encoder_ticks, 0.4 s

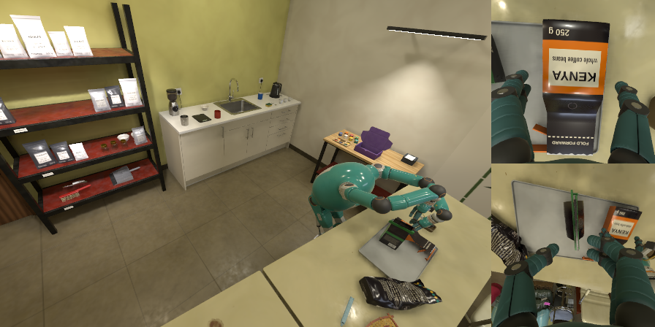R joints 150 70 -82 95 -57 108 143, 462 -173 288, -2 0 -100, -16 99 0, 42, tips 0 -30 146, 12 29 146, -12 29 147. L joints 130 40 -87 74 -57 96 148, 496 21 83, -35 1 -94, 7 100 -2, 126, tips 0 75 145, 12 -74 146, -12 -75 146. Torso joints 340. Base. Camera 403 -1550 1227, -59 55 -59, 63 77 8
3760,2848,1116,3124,1402,3278,3670,42,0,-30,146,12,29,146,-12,29,147,3523,2502,1059,2895,1394,3145,3729,126,0,75,145,12,-74,146,-12,-75,146,340,0,0,2048

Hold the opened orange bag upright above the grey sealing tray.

3760,2848,1116,3124,1402,3278,3670,42,0,-30,146,12,29,146,-12,29,146,3490,2512,1048,2955,1374,3094,3754,126,0,75,146,12,-74,146,-12,-75,146,340,0,0,2048
